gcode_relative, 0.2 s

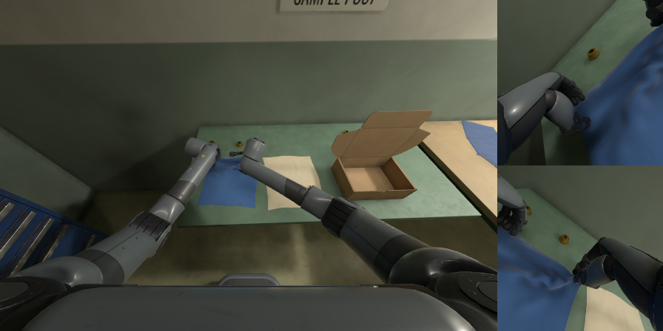R 671 -10 70, 11 1 -99, 99 -3 11, 0, tips 14 39 124, 24 50 125, 6 52 126, -13 47 121. L 691 177 17, 1 0 -100, -98 17 -1, 36, tips 17 -20 123, 26 -73 125, 6 -73 125, -15 -73 121. Base. Head 0 52. Camera 124 0 691, 62 0 -79, 0 -100 0

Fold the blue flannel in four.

T1 G91 G1 X0.0 Y0.0 Z0.0 A0.0 B0.0 C0.0 S0.1
